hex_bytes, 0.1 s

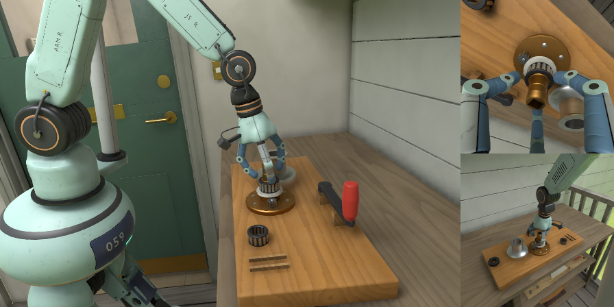R 58 288 631, 19 98 0, -8 1 100, 55, tips 0 -36 146, 31 18 146, -30 18 147. Camera 414, -4 34 94, 99 11 0

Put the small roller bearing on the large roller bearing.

80D7A174981D7F17FB9E08008008008008008007F48027F9
